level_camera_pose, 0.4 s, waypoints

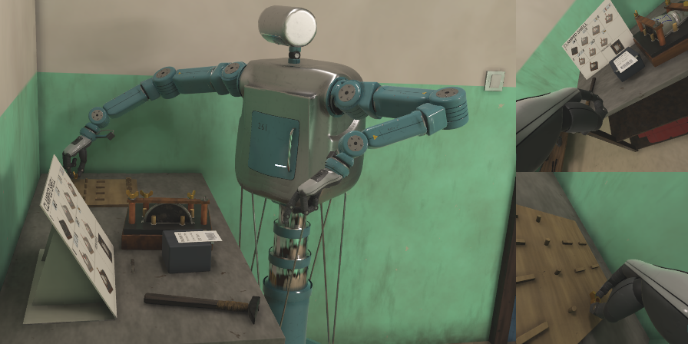R -618 656 2281, 0 100 0, -76 0 -65, 3, tips 15 33 124, 16 59 125, 7 44 68. L 164 547 1601, 0 100 0, 87 0 49, 0, tips 33 -78 95, 29 -110 121, 5 -40 64. Base. Camera 1535, 2 26 97, 100 -6 0
R345664820500600500424500435003t500500500i500500500m500500500 L541637650500600500587500549000t500500500i500500500m500500500 B500500500

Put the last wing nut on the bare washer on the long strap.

R346654802500600500431500428000t501511497i501490497m500500495
